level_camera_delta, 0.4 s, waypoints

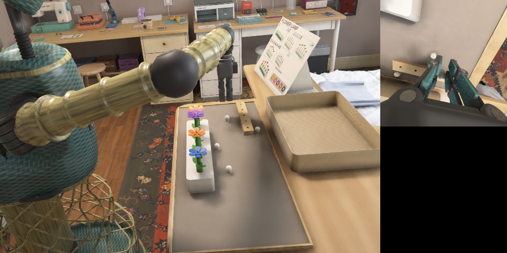R 89 566 1241, 1 100 0, 0 0 100, 17. Base. Camera 673, -4 49 87, 100 9 0

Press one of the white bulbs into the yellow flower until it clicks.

R440448439500500501483 B500500500
